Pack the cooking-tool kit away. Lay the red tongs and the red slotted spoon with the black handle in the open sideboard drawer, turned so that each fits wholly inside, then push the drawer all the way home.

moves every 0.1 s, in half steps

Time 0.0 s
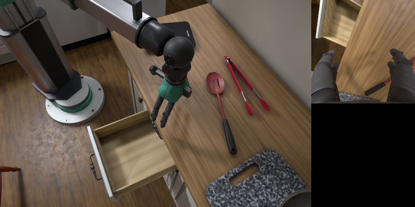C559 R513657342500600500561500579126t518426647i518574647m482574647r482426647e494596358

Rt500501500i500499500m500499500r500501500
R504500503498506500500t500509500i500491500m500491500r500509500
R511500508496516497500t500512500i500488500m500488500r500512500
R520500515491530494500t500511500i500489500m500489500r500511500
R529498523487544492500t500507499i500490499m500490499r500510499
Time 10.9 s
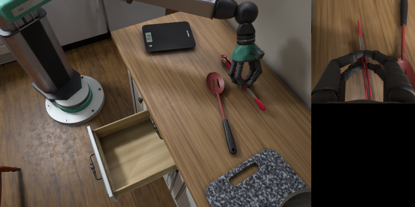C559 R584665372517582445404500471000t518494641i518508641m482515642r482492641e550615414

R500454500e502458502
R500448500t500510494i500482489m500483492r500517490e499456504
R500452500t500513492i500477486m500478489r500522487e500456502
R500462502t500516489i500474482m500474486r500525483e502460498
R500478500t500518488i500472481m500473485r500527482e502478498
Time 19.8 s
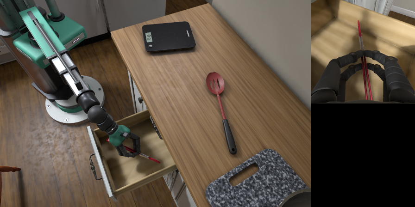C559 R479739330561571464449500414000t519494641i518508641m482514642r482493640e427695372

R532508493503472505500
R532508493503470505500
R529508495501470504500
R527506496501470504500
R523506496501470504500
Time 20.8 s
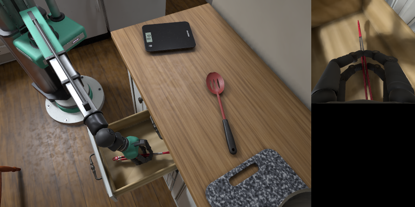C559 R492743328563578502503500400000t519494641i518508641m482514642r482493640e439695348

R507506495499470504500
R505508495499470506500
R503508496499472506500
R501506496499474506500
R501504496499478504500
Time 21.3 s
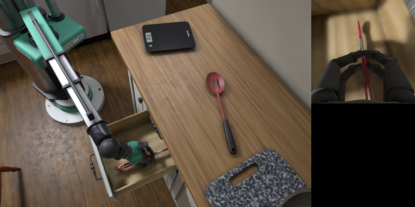C559 R493744328557581518530500405000t519494641i518508641m482514642r482493640e444695338

R501504496499482504500
R500504498500488502500
R498502498500492502500
hold
R500500500500498500500
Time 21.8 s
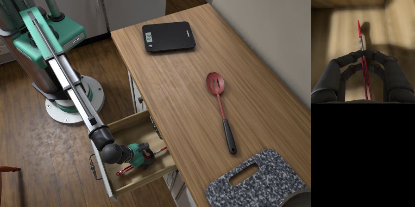C559 R493745327553582523540500409000t519494641i518508641m482514642r482493640e446695333

hold
hold
Rt500513492i500478486m500479489r500521488
Rt500505498i500492496m500492497r500508497
Rt500499500i500501500m500501500r500499500
Rt500498500i500502500m500502500r500498500
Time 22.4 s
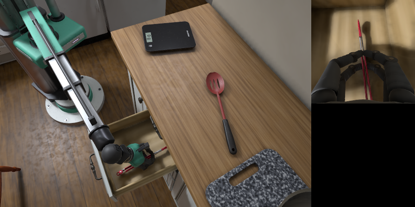C559 R493745327553582523541500409000t519494641i518508641m482515642r482491641e446695333

Rt500496500i500504500m500502500r500498500
Rt500496500i500503500m500502500r500498500
Rt500481503i500516502m500514502r500485502
Rt500472504i500524504m500522503r500476504
Ri500525503m500523502r500476503
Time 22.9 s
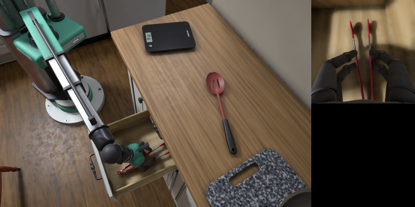C559 R493745327553582523541500409037t519474645i518527645m482532645r482472645e446695333

Rt500490502i500514502m500515501r500483502
Rt500499501i500502501m500500501r500497501
Ri500497500m500492500r500504500
Ri500496500
Rm500495500
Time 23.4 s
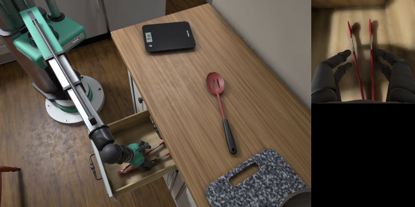C559 R493745327553582523541500409057t519464647i518537647m482538646r482463647e446695333

hold
hold
R500498500
R500490500e500490502
R500480500e502478502
R500470500e502470502
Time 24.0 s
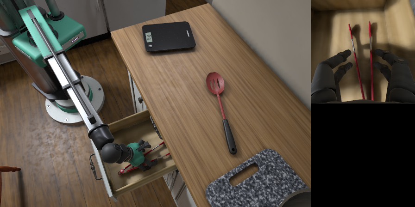C559 R493742327553582523541500409056t519464647i518536647m482536647r482464647e446693333

R500464500e500464502
R500456500e498460500
R500450500e496456499
R500444500e494456499
R500446500e496456499
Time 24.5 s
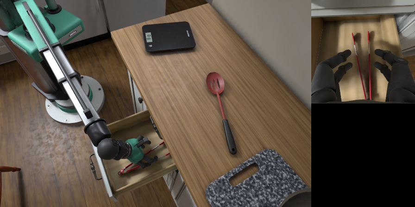C559 R493730327554581524541500409056t519464647i518536647m482536647r482464647e446681333

R500448500e498458500
R500450500e500458502
R500448500e498456502
R500448500e498456502
R500448500e500458502
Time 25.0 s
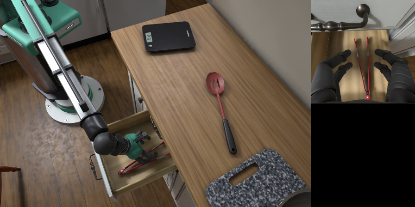C559 R493717327554581524541500409056t519464647i518536647m482536647r482464647e445669333

R500448500e500458502
R500448500e500456502
R500448500e500456502
R500448500e500456502
R500448500e500458502
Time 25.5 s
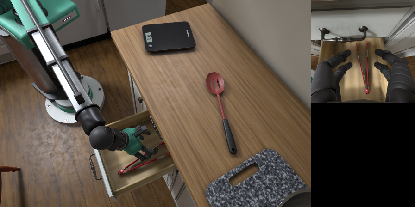C559 R493705327554581524541500409056t519464647i518536647m482536647r482464647e445656333

R500448500e500456502
R500450500e500456502
R500450500e500456502
R502448500e500458502
R500450500e500456502
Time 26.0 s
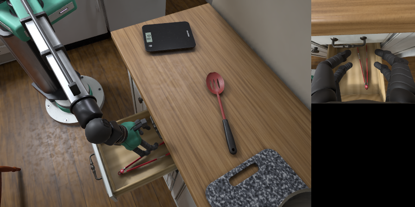C559 R493692327554581524541500409056t519464647i518536647m482536647r482464647e446644333

R500450500e500458502
R500450500e500456502
R500450500e500456502
R500448500e498458502
R500450500e500456502
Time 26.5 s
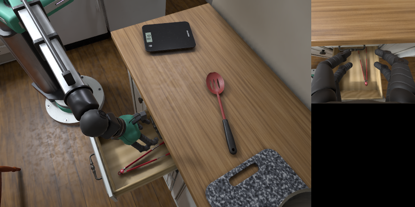C559 R493680327554581524541500409056t519464647i518536647m482536647r482464647e446631333

R500452500e500456502
R500458500e504458503
R500466500e506462503
R500476500e502474502
R500486500e500486502
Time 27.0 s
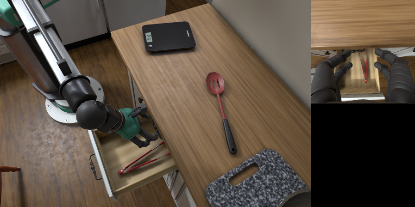C559 R493671327553582523541500409056t519464647i518536647m482536647r482464647e446621333

hold
hold
hold
R504494503501500496500t500505500i500495500m500495500r500505500
R510486504504500490500
R517474505509500483500t500505500i500495500m500495500r500505500
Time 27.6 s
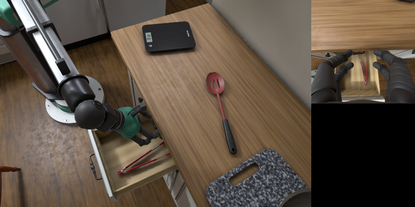C559 R494668328557578525541500409048t519468647i518532647m482532647r482467647e446620333

R525464506512500476500t500501500i500498500m500498500r500502500
R531458509511504471500t500508499i500488498m500488498r500511498
R537456512510508473500t500502500i500498500m500498500r500503500
R538468514507518481500t500507498i500490498m500490498r500510498
R540484515504530490500t500498501i500504501m500503501r500497501
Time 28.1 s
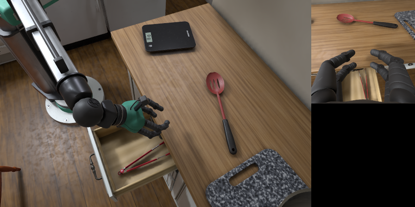C559 R504658331574562524531500405033t519475646i518524646m482524646r482476645e444620335

R538494514501534496500t500497501
R537498512500534500500t500496501m500505501
R537500512500536500500
R538500514500536500500
R536500514500534500500
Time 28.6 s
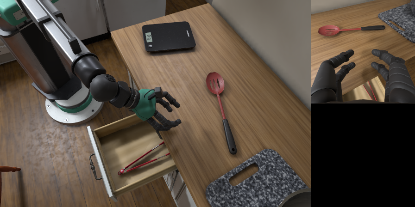C559 R515658334579562499498500400042t519471647i518529647m482529647r482471647e450620352

R536500514500534500500
R538500514498534500500
R538500514498534500500
R539500512500536500500
R539498512500536500500
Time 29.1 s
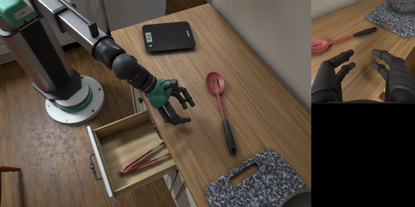C559 R525658336574562473466500406042t519471647i518529647m482529647r482471647e461620369

R538498514500534500500
R536500514500534500500
R536500514500534500500
R538500514500536500500
R538500514500536500500
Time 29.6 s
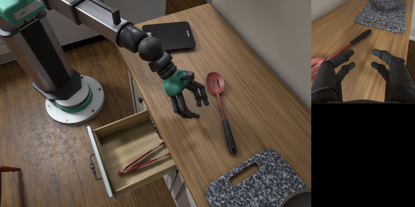C559 R535658340561562450437499422042t519471647i518529647m482529647r482471647e476620384

R539500512500534500500
R537500512500534500500
R539500512500536500500
R539498512500536500500
R539498512500536500500
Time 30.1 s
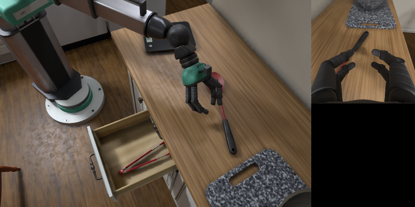C559 R545658343542562433415499447042t519471647i518529647m482529647r482471647e496620396

R537500512500534500500
R539500512500534500500
R539500512500536500500
R539500512500536500500
R537500512500532498500
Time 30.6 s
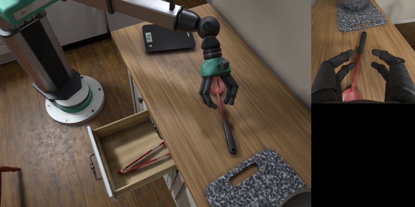C559 R555658346518562423403500477042t519471647i518529647m482529647r482471647e519620403

R531500509500528500500
R525500508500522500500
R517500505500514500500
R506500501500506500500
R502500500500502500500
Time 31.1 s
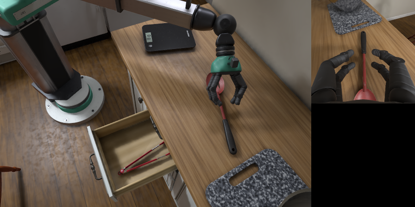C559 R560658347507561421400500491042t519471647i518529647m482529647r482471647e533620406

hold
hold
hold
R499508494506500501500
R500516486510498502500
R501524480516498501500
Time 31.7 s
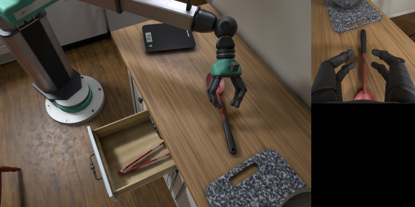C559 R560660345507565425400500491042t519471647i518529647m482529647r482471647e533620403

R501528480518500501500
R501524484516500503500
R501516492512500502500
R501512496508500499500
R499510496508500499500
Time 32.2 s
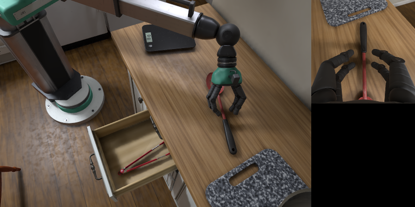C559 R560666343506574433400500491042t519471647i518529647m482529647r482471647e534620395

R498506498
hold
hold
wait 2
Rt500509500i500491500m500491500r500509500
Rt500519500i500490501m500484497r500516497
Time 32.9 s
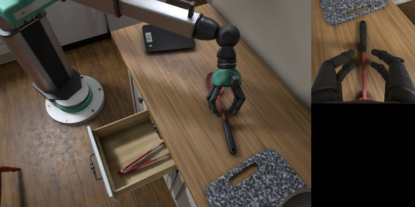C559 R560666343506575434400500491033t519476647i518525647m482524647r482475647e534620394

Rt500519500i500490501m500481494r500519494
Ri500489500m500481493r500519493
Ri500488499m500482492r500518492
Rm500483491r500517491
Rm500483490r500517490
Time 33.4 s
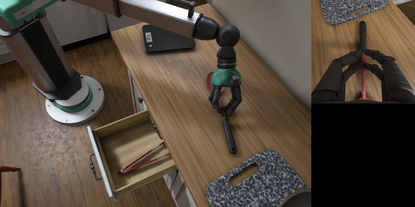C559 R560666342506575434400500491002t519492647i518510647m482508641r482492641e534620394

hold
hold
R500496500i500499500
R500482500e500482500
R500466500e500466500
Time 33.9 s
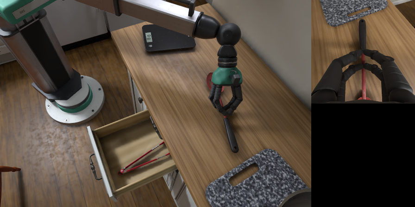C559 R560664342506575434400500491000t519492647i518508647m482508641r482492641e534618394

R500452500e500458502
R500450500e499456504
R500454500e500456500
R500464500e500462498
Re500480498
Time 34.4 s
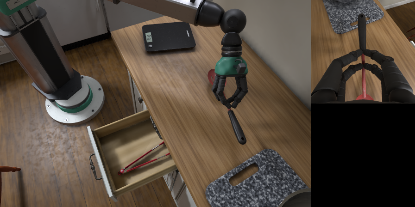C559 R560652343506575434400500491000t519492647i518508647m482508641r482492641e534607394

hold
R500502500
hold
hold
R500504500
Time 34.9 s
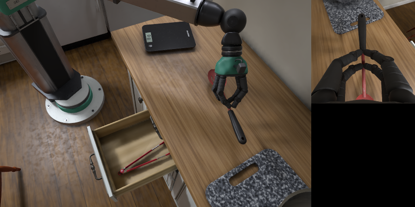C559 R560653343506575434400500491000t519492647i518508647m482508641r482492641e534606394

R500516500e500516498
R500532500e500532500
R500546500e500542498
R500548500e500544498
R500544500e502544500
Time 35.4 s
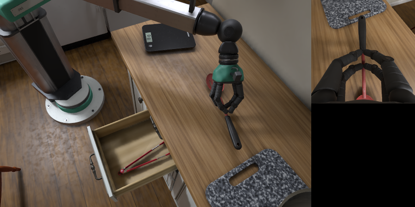C559 R560663342506575434400500491000t519492647i518508647m482508641r482492641e534615394

R500530500e502532500
R500512500
R500500500
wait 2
Rm500484491r500515491
Rm500492496r500508496
Rm500501500r500499500
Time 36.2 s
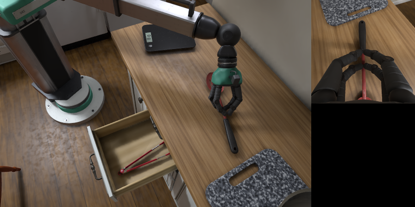C559 R560665342506575434400500491000t519492647i518508647m482508641r482492641e534619394

Rt500498500i500502500m500502500r500498500
Rt500496500i500504500m500503500r500497500
Rt500489500i500512500m500511503r500489503
Rt500488500i500513500m500514504r500486504
Rm500511504r500489504
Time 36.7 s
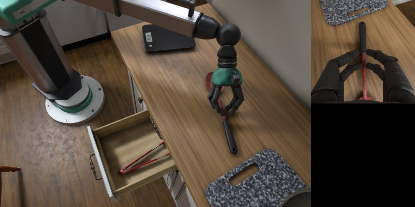C559 R560665343506575434400500491019t519482647i518517647m482517644r482483643e534619394

Ri500505500m500505503r500495503
Rr500499502
hold
hold
R499506504504498501500
R501510506506496501500
